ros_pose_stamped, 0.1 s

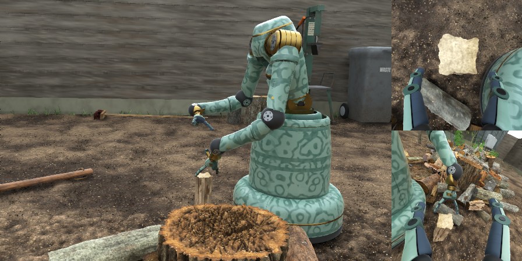R 377 -96 424, -12 96 -27, 91 22 37, 83, tips 0 -50 96, 0 49 97. L 368 15 237, 17 -53 -83, -95 -31 0, 83, tips 0 50 96, 0 -49 97. Camera 570 1482 727, -10 -97 -20, -100 10 2
right_pose: {position: {x: 0.3770, y: -0.0963, z: 0.4243}, orientation: {x: -0.402, y: -0.687, z: -0.481, w: 0.368}}
right_gripper: {position: 0.0832}
right_thumb: {thumb_x: 0.0000, thumb_y: -0.0495, thumb_z: 0.0964}
right_index: {index_x: 0.0000, index_y: 0.0490, index_z: 0.0969}
left_pose: {position: {x: 0.3677, y: 0.0153, z: 0.2370}, orientation: {x: 0.773, y: -0.563, z: 0.237, w: 0.171}}
left_gripper: {position: 0.0832}
left_thumb: {thumb_x: 0.0000, thumb_y: 0.0496, thumb_z: 0.0964}
left_index: {index_x: 0.0000, index_y: -0.0493, index_z: 0.0967}

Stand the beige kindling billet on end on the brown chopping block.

left_pose: {position: {x: 0.3702, y: -0.0024, z: 0.2129}, orientation: {x: 0.777, y: -0.558, z: 0.237, w: 0.170}}
